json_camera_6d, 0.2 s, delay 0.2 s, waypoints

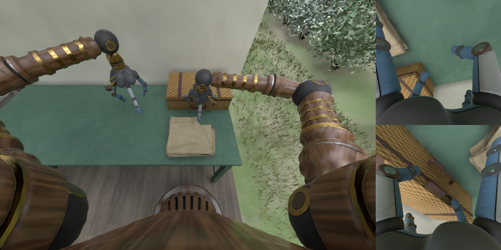R 76 -170 852, 1 15 99, -100 -1 1, 119, tips 0 -70 179, 139 0 164, 0 69 179, -141 0 162. L -313 -167 722, 0 55 84, -89 39 -25, 90, tips 0 55 179, 146 0 158, 0 -55 179, -146 0 157. Base. Head 0 56. Camera 1544, 0 -55 -83
{"right": {"position": [0.076, -0.170, 0.852], "rotation": [-0.013, 0.988, -0.153, -1.000, -0.011, 0.012], "gripper": 0.119, "thumb": [0.000, -0.070, 0.179], "index": [0.139, 0.000, 0.164], "middle": [0.000, 0.069, 0.179], "ring": [-0.141, 0.000, 0.162]}, "left": {"position": [-0.313, -0.167, 0.722], "rotation": [0.463, 0.739, -0.489, -0.886, 0.389, -0.251], "gripper": 0.090, "thumb": [0.000, 0.055, 0.179], "index": [0.146, 0.000, 0.158], "middle": [0.000, -0.055, 0.179], "ring": [-0.146, 0.000, 0.157]}, "base": [0.000, 0.000, 0.000], "head": [0.005, 0.979]}

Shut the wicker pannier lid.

{"right": {"position": [0.076, -0.170, 0.847], "rotation": [-0.013, 0.989, -0.145, -1.000, -0.012, 0.010], "gripper": 0.119, "thumb": [0.000, -0.070, 0.179], "index": [0.144, 0.000, 0.160], "middle": [0.000, 0.069, 0.179], "ring": [-0.144, 0.000, 0.159]}, "left": {"position": [-0.313, -0.167, 0.722], "rotation": [0.463, 0.739, -0.489, -0.886, 0.389, -0.251], "gripper": 0.090, "thumb": [0.000, 0.055, 0.179], "index": [0.146, 0.000, 0.158], "middle": [0.000, -0.054, 0.179], "ring": [-0.146, 0.000, 0.157]}, "base": [0.000, 0.000, 0.000], "head": [0.005, 0.979]}
